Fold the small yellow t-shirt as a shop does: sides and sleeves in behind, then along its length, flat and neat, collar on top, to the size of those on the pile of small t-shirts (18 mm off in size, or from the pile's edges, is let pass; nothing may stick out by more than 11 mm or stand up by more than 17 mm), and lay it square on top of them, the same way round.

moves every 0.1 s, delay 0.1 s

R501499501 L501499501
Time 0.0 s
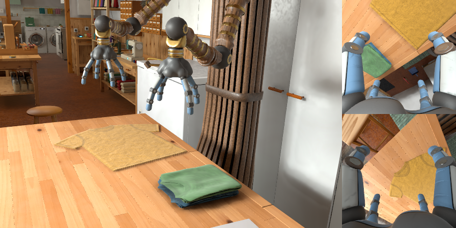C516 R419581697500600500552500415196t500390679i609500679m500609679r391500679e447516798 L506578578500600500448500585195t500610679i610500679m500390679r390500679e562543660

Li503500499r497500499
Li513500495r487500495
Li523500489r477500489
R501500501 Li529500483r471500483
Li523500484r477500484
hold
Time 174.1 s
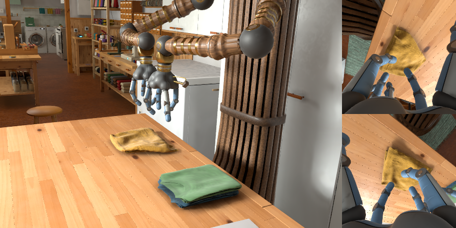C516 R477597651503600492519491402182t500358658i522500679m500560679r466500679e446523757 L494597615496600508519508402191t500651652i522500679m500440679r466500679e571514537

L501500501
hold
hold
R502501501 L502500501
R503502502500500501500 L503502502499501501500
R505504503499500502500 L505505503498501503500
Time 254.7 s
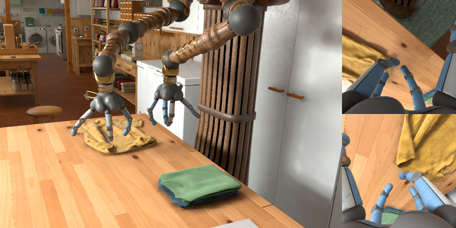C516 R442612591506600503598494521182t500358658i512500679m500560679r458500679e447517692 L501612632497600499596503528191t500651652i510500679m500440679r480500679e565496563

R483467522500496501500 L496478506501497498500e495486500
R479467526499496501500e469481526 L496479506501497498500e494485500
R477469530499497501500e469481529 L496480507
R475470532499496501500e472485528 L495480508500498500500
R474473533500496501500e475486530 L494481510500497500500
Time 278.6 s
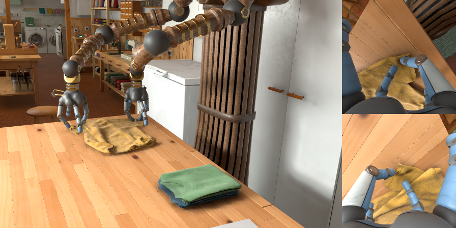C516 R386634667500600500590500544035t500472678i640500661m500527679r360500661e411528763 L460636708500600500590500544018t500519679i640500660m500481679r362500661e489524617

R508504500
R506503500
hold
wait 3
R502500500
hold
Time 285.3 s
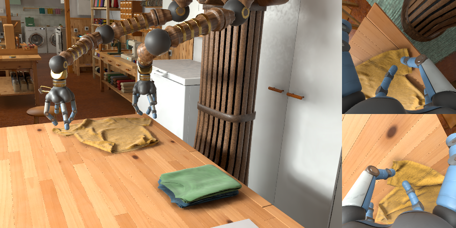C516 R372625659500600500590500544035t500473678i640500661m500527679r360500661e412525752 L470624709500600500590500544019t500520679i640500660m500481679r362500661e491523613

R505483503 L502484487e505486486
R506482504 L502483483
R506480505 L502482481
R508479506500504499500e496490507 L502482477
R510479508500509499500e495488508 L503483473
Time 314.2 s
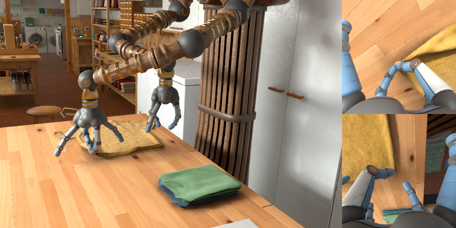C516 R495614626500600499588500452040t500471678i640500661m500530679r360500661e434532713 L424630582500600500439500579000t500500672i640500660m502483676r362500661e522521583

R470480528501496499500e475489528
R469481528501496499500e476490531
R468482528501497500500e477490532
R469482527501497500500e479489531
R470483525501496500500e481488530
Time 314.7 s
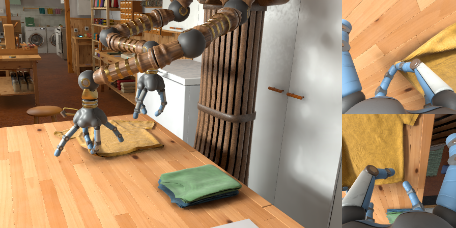C516 R478603641500600499591499458040t500471678i640500661m500530679r360500661e420526730 L424630582500600500439500579000t500500672i640500660m502483676r362500661e522521583

R469483522500493500500
R467484522500490500500
R463484521501489500500
R459483521501489500500
R456484520500489500500e487482531
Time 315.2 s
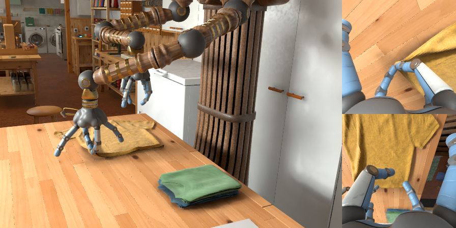C516 R459594652501600500596499473040t500471678i640500661m500530679r360500661e411519748 L424630582500600500439500579000t500500672i640500660m502483676r362500661e522521583

R454484519500488501500
R453485517500488501500
R454486514501489500500
R455488511501489500500
R457490508500489501500e496488514
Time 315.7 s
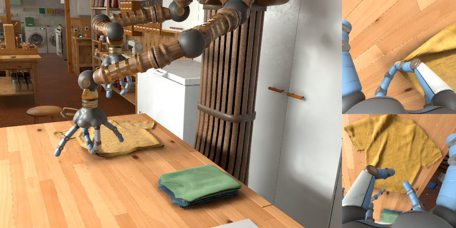C516 R434586661501600500600499495040t500471678i640500661m500530679r360500661e407510763 L424630582500600500439500579000t500500672i640500660m502483676r362500661e522521583

R461493504500489501500e497489509
R465496501500489500500e499494502
R468498498500490500500e500497498
R470499496500491501500e500496496
R472499494500491501500
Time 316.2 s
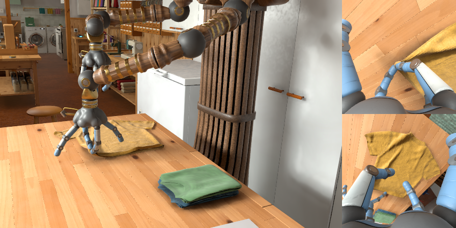C516 R413584662501600500599499516040t500471678i640500661m500530679r360500661e406506765 L424630582500600500439500579000t500500672i640500660m502483676r362500661e522521583

R472499493500491501500
R472500493499492501500
R473500493499492501500
R476499492499492501500
R479499492500493501500e502497485
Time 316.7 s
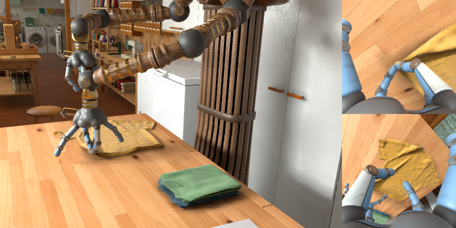C516 R397584657501600500595499533040t500470678i640500661m500530679r360500661e406506761 L424630582500600500439500579000t500500672i640500660m502483676r362500661e522521583

R482499493500494501500e502496485
R485499493499495501500e502498487
R489499494499496501500
R491499497500497501500
R494499498500498500500
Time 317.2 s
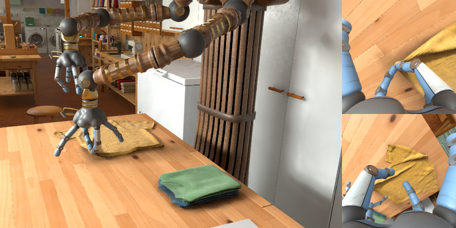C516 R389584653501600500591499542040t500471678i640500661m500530679r360500661e407504756 L424630582500600500439500579000t500500672i640500660m502483676r362500661e522521583

R497499499
R500500500
hold
hold
hold
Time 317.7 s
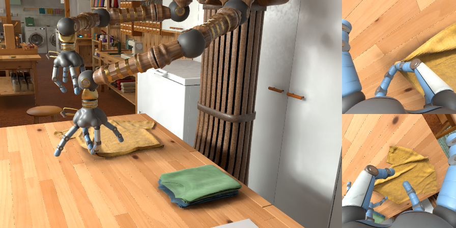C516 R387584652501600500590499543040t500471678i640500661m500530679r360500661e407504755 L424630582500600500439500579000t500500672i640500660m502483676r362500661e522521583

R500501500
R498504499
R496508498
R495512497500499501500
R492517496
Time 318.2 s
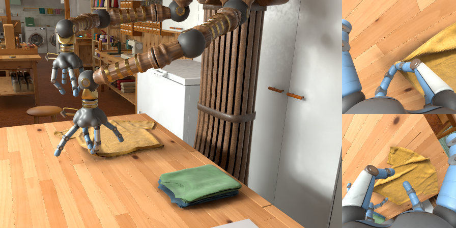C516 R385587651501600501590499544040t500470678i640500661m500530679r360500661e408506753 L424630582500600500439500579000t500500672i640500660m502483676r362500661e522521583

R491521495
R491523494
R491524495499500501500e506512485
R492524496e506511486
R494523496e507513486
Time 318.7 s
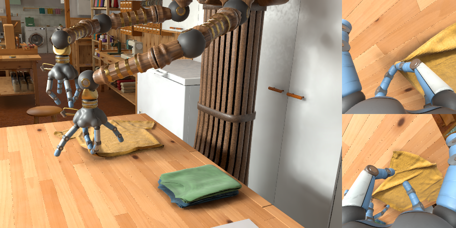C516 R379602647500600500590500544040t500470678i640500661m500530679r360500661e410512747 L424630582500600500439500579000t500500672i640500660m502483676r362500661e522521583

R495524497e507513485
R495525498
R496525498
R497525498
R498525498
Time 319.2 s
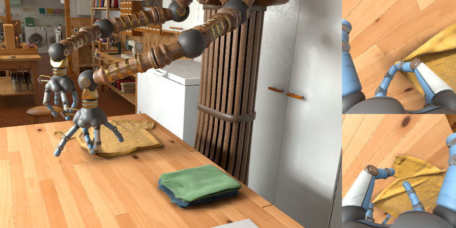C516 R377614645500600500590500544040t500470678i640500661m500530679r360500661e414520741 L424630582500600500439500579000t500500672i640500660m502483676r362500661e522521583

R498524498
R499521499
R499517500
R500511501
R501506501
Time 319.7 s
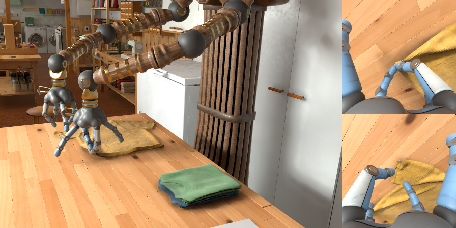C516 R376625644500600500590500544040t500470679i640500661m500530679r360500661e417526737 L424630582500600500439500579000t500500672i640500660m502483676r362500661e522521583

hold
hold
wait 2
R501501502
R501504502
R501507502
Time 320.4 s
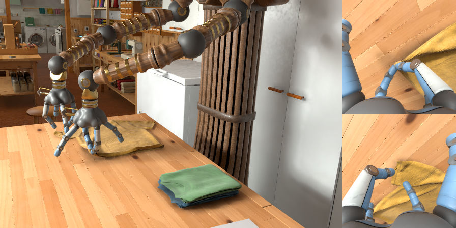C516 R376626644500600500590500544040t500470678i640500661m500530679r360500661e417526737 L424630582500600500439500579000t500500672i640500660m502483676r362500661e522521583

R501510502
R501511502e506504489
R501511502
R500510502
R501511503 L501499501
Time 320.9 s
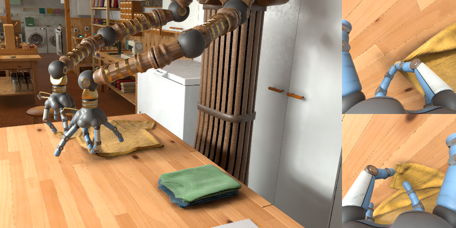C516 R376632645500600500590500544040t500470678i640500661m500530679r360500661e419529735 L424630582500600500439500579000t500500672i640500660m502483676r362500661e522521583

R501508502
R501504501
R501501501
hold
hold
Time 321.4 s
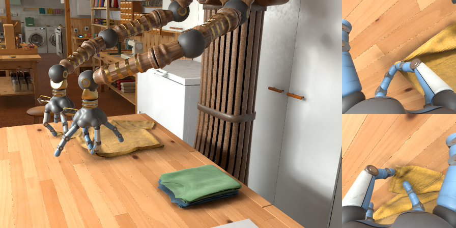C516 R375635645500600500590500544040t500470678i640500661m500530679r360500661e420530734 L424630582500600500439500579000t500500672i640500660m502483676r362500661e522521583

hold
hold
R502499502
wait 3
R501500501
hold
hold
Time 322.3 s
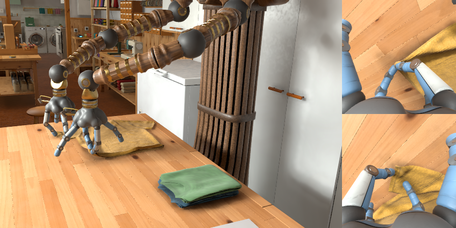C516 R376636645500600500590500544040t500470678i640500661m500529679r360500661e420530734 L424630582500600500439500579000t500500672i640500660m502483676r362500661e522521583

hold
R501501501
hold
hold
R501501502
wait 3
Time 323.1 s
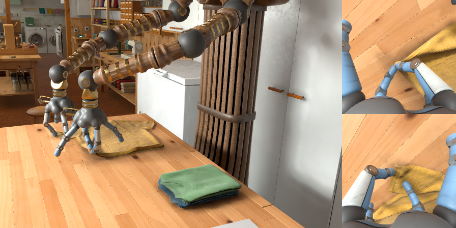C516 R376636645500600500590500544039t500470678i640500661m500529678r360500661e420531734 L424630582500600500439500579000t500500672i640500660m502483676r362500661e522521583

hold
Rt500510500m500494500
Rt500511499m500490497
Rt500511499m500489496
Rt500514496m500489495
Rt500514495m500490496
Rt500514495m500491496
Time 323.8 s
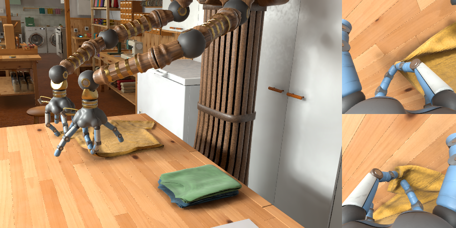C516 R376636645500600500590500544010t500487676i640500661m500516674r360500661e420531734 L424630582500600500439500579000t500500672i640500660m502483676r362500661e522521583

Rt500515493m500491496
Rt500516491m500491495
Rt500516490m500490495
hold
hold
hold
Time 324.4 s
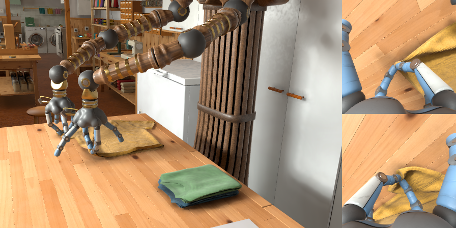C516 R376636645500600500590500544000t500496675i640500661m500515675r360500661e420531734 L424630582500600500439500579000t500500672i640500660m502483676r362500661e522521583

R502497502 L501498501
R502495502
R502494502 L502497502
R503492503500501500500 L503496502
R504490503 L503495502
R505488503 L503494502
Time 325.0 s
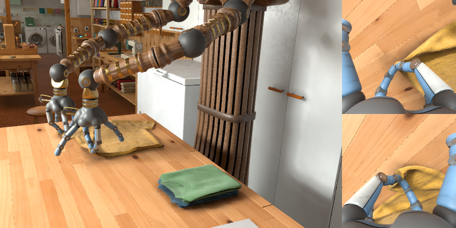C516 R377633645500600500590500543000t500496675i640500661m500515675r360500661e419529737 L425629582500600500439500579000t500500672i640500660m502483676r362500661e523520582

R505486504 L503494502e497496501
R506485505 L504493503
R507484505 L505492503
R509482505 L506492503
R510480506 L507491503
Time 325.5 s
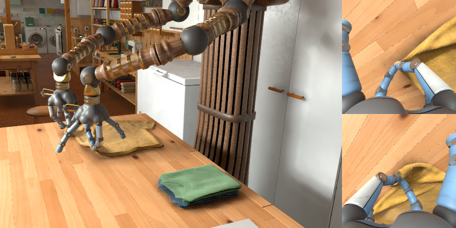C516 R380625647499600500590501543000t500496675i640500661m500515675r360500661e415526743 L427625583500600499439500579000t500500672i640500660m502483676r362500661e525517580

R512480506e495490507 L508490504
R512480506e495489507 L508490504
R513480507 L508491504
R513480508 L509491504
R513480508 L509489505
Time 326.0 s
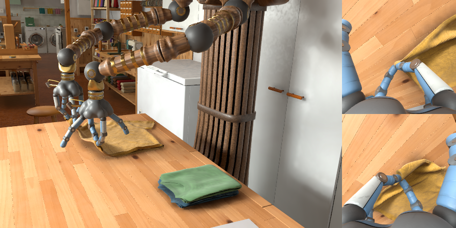C516 R386614650499600500590501543000t500496675i640500661m500515675r360500661e411520750 L431621585500600499439500579000t500500672i640500660m502483676r362500661e530514576

R515480508 L510489506
R518479509 L512489506
R521478511e495490511 L514488507e506492496
R523478512e495488511 L516487508
R524478513 L517487508
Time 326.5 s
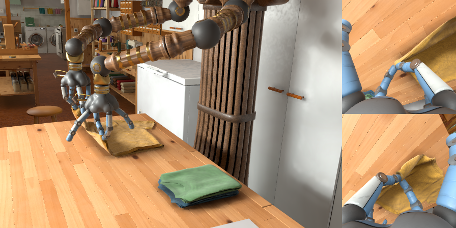C516 R395604655499600500590501543000t500496675i640500661m500515675r360500661e408515759 L437615587500600499439500579000t500500672i640500660m502483676r362500661e536509573

R524479513 L517488508
R524481512 L516489508
R521483510 L514490507
R518485510 L512491506e506493497
R514489508 L509493505
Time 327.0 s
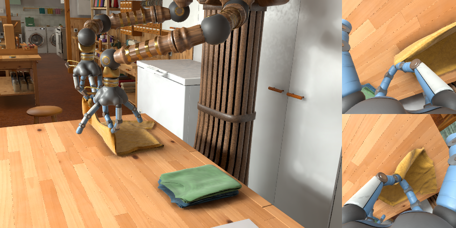C516 R407593661499600500590501543000t500496675i640500661m500515675r360500661e406511766 L445609591500600499439500579000t500500672i640500660m502483676r362500661e543505569

R511492506 L507496504
L504498503
hold
L500500501
L500502501
